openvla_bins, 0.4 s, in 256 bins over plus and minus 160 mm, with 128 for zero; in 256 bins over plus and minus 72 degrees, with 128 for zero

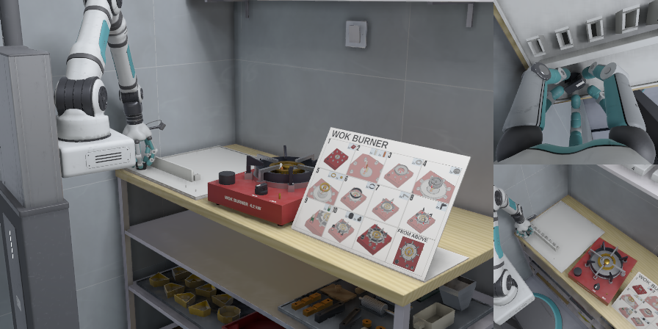R -388 -9 2181, 7 94 33, -46 32 -83, 42, tips 0 -28 146, 29 -9 146, 17 24 147, -17 24 147, -28 -9 146. Base. Camera 626, -1 -96 -28

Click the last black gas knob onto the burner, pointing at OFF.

128 128 129 124 126 133 45 128 131 128 127 128 128 126 125 128 130 125 128 129 128 128 128 128 128
